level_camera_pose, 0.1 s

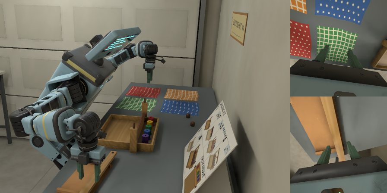R -185 595 838, 0 100 0, 97 0 -25, 51. L 45 480 1773, -1 100 0, -21 0 -98, 59. Base. Camera 662, 1 32 95, 100 -3 0
R454649459500600500597500475051 L511620693499600500479500402059 B500500500

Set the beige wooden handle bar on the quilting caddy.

R454650459500600500597500475047
